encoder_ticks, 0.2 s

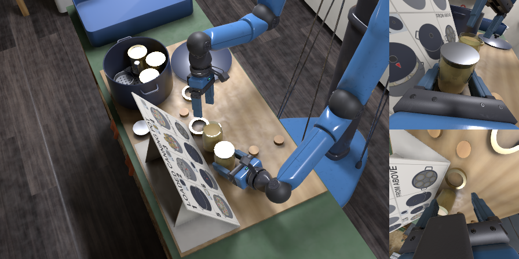R joints -14 15 98 17 -98 72, 542 -36 112, 16 34 -93, -78 -54 -33, 81. L joints 17 19 56 71 -87 75, 569 142 51, 25 -91 -32, -96 -26 0, 68. Torso joints 786. Base. Camera 941 781 1288, -23 -53 -82, -87 48 -6
1891,2222,3159,2240,932,2866,81,2238,2268,2684,2861,1062,2906,68,786,0,0,2048

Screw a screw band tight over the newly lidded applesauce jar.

1919,2225,3148,2193,879,2644,81,2238,2269,2682,2862,1063,2906,58,786,0,0,2048
